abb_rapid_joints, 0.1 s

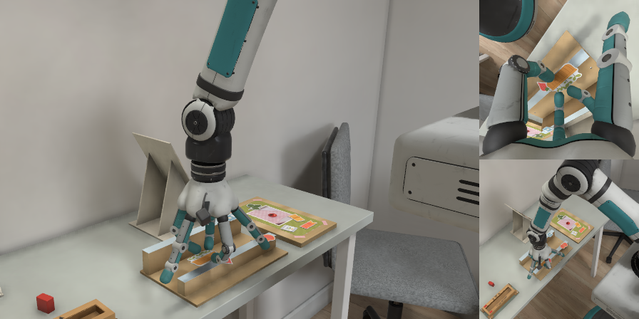R joints -16 48 111 0 21 27, 517 131 58, 0 0 -100, 98 -20 0, 29, tips 0 -26 133, 100 -32 140, 13 17 133, -12 17 132, -104 -34 137. Torso joints 777. Base. Camera -10 630 451, 65 -71 -28, -74 -68 2
MoveAbsJ [-15.8,47.7,110.7,0.2,21.2,27.4], vmax, fine, tool0;
g_MoveTo 29.0;
Set_thumb [0.0,-25.7,133.0];
Set_index [100.4,-32.5,139.6];
Set_middle [12.6,17.5,132.6];
Set_ring [-11.8,16.6,132.5];
Set_little [-104.1,-33.9,136.6];
Set_torso [776.6];
Set_base [0.0,0.0,0.0];

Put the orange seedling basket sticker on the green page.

MoveAbsJ [-10.1,47.3,111.4,0.3,20.9,21.7], vmax, fine, tool0;
g_MoveTo 26.6;
Set_thumb [0.0,-24.7,132.0];
Set_index [107.4,-34.5,133.6];
Set_middle [12.4,14.7,131.7];
Set_ring [-11.8,15.7,131.8];
Set_little [-104.5,-33.7,136.2];
Set_base [0.0,-0.1,0.0];
